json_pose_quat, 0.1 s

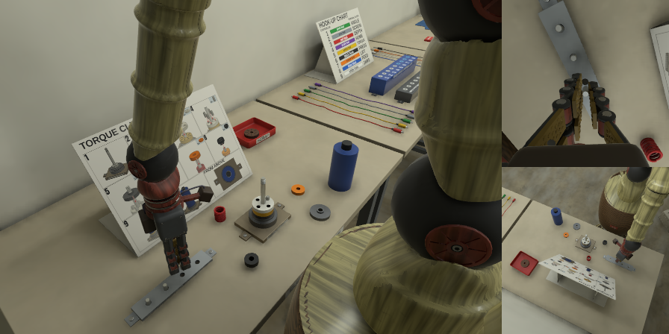R 446 117 58, 1 0 -100, 93 -36 1, 8. Base. Camera 31 339 638, 53 -60 -60, -76 -65 -2
{"arm": {"position": [0.446, 0.117, 0.058], "rotation": [0.003, 0.826, 0.564, 0.004], "gripper": 0.008}, "base": [0.000, 0.000, 0.000]}

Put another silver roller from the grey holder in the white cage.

{"arm": {"position": [0.442, 0.086, 0.077], "rotation": [0.002, 0.826, 0.564, 0.002], "gripper": 0.000}}
